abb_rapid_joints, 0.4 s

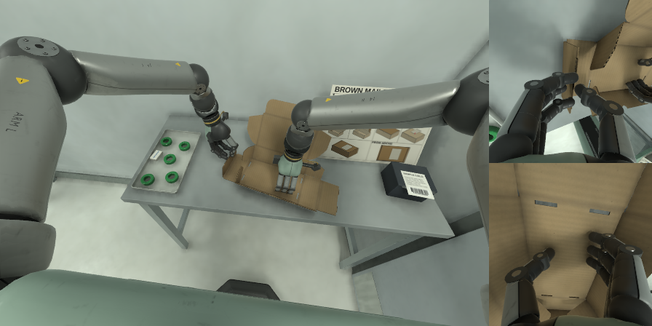R joints 101 18 -122 93 -59 10 -12, 534 -95 21, -1 3 -100, -100 6 1, 51, tips 0 -34 145, 23 36 146, 0 34 147, -23 33 146. L joints 104 26 -123 79 -53 30 -137, 603 130 74, -8 -28 -96, -25 -92 29, 11, tips 0 16 145, 23 2 140, 0 -14 147, -23 2 139. Torso joints 698. Base. Camera 127 8 619, 62 7 -78, 12 -99 0
T_ROB_R: MoveAbsJ [101.2,18.4,-122.3,93.2,-59.3,9.7,-12.5], vmax, fine, tool0;
T_ROB_R: g_MoveTo 50.8;
T_ROB_R: Set_thumb [0.0,-34.5,145.1];
T_ROB_R: Set_index [23.0,35.8,146.5];
T_ROB_R: Set_middle [0.0,34.1,147.0];
T_ROB_R: Set_ring [-23.0,33.0,146.4];
T_ROB_L: MoveAbsJ [103.7,25.7,-123.4,79.2,-53.0,30.2,-136.8], vmax, fine, tool0;
T_ROB_L: g_MoveTo 11.5;
T_ROB_L: Set_thumb [0.0,15.6,144.7];
T_ROB_L: Set_index [23.0,2.1,139.5];
T_ROB_L: Set_middle [0.0,-13.6,146.8];
T_ROB_L: Set_ring [-23.0,1.6,139.4];
Set_torso [697.6];
Set_base [0.0,0.0,0.0];

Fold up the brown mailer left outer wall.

T_ROB_R: MoveAbsJ [99.6,19.4,-122.8,94.2,-57.1,7.1,-12.0], vmax, fine, tool0;
T_ROB_R: g_MoveTo 48.5;
T_ROB_R: Set_thumb [0.0,-36.4,145.2];
T_ROB_R: Set_index [23.0,57.8,148.5];
T_ROB_R: Set_middle [0.0,29.8,147.0];
T_ROB_R: Set_ring [-23.0,32.8,146.4];
T_ROB_L: MoveAbsJ [103.3,25.6,-123.4,78.7,-52.8,30.5,-136.8], vmax, fine, tool0;
T_ROB_L: g_MoveTo 11.8;
T_ROB_L: Set_thumb [0.0,16.1,145.1];
T_ROB_L: Set_index [23.0,-12.5,146.7];
T_ROB_L: Set_middle [0.0,-13.3,146.9];
T_ROB_L: Set_ring [-23.0,-11.0,146.6];
Set_torso [696.2];
Set_base [0.2,0.0,0.1];
